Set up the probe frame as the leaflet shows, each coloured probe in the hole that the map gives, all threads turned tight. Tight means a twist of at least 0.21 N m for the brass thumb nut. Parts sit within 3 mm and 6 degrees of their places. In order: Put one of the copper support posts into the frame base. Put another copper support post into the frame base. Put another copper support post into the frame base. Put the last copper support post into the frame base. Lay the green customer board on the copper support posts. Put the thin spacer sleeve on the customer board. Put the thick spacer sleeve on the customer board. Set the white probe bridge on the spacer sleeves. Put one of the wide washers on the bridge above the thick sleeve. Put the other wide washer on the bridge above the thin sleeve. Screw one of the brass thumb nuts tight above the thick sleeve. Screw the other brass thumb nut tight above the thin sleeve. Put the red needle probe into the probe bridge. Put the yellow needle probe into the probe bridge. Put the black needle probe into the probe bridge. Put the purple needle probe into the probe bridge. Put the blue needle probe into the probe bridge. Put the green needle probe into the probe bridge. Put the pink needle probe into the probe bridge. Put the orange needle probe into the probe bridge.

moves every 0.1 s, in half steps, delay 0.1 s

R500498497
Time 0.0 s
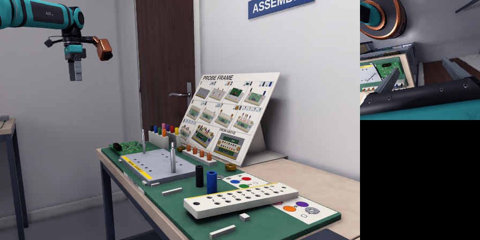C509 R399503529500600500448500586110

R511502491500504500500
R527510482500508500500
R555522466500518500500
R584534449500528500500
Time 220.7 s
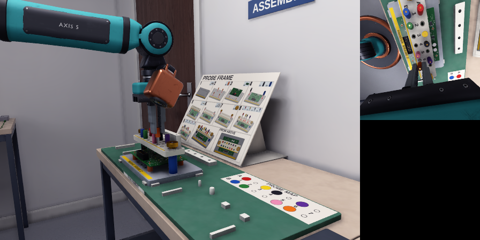C509 R485540430500600500589500546011

R497524500
hold
hold
hold
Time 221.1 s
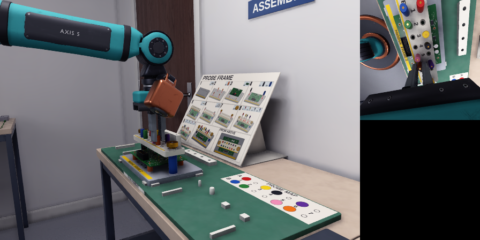C509 R485543430500600500589500546011

R499500499500500500510
R499500499500500500507
hold
hold
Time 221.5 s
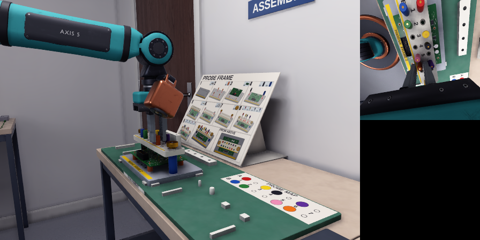C509 R485544430500600500589500546018

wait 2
R497478500
R497456503
R492422517
R486398536500500500540
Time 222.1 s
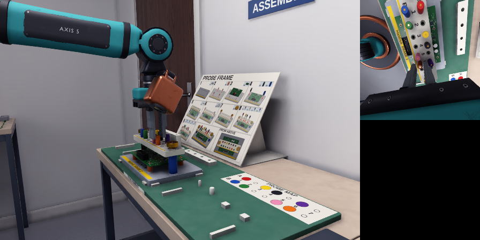C509 R485538431500600500589500546018

R476386562500500500540
R470388581500500500540
R469396588501500501536
R469406585
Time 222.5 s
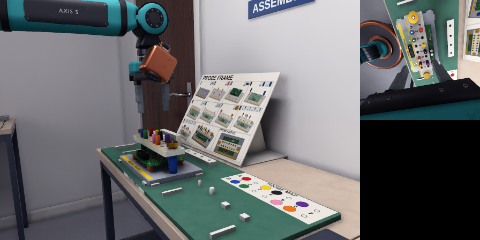C509 R482523440500600499589500546072

R475426569501500501500
R481446550
R489468530
hold
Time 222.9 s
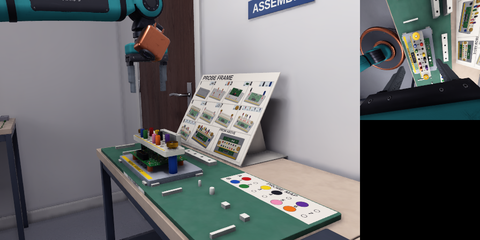C509 R478511452500600500589500546080

hold
hold
hold
hold
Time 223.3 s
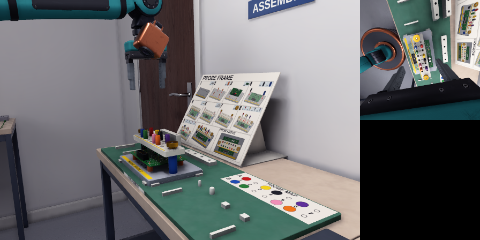C509 R478510452500600500589500546080

hold
hold
hold
hold
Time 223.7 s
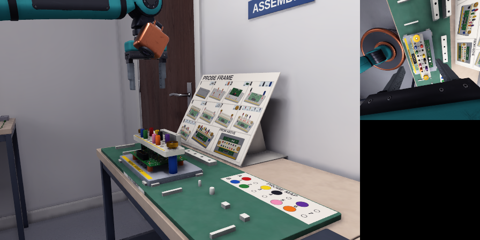C509 R478510452500600500589500546080

hold
hold
hold
hold
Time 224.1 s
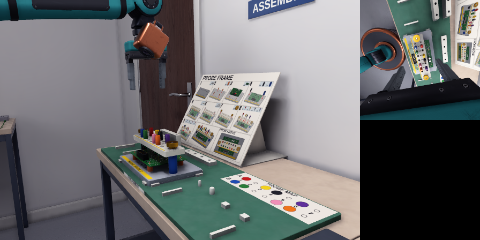C509 R478510452500600500589500546080

done
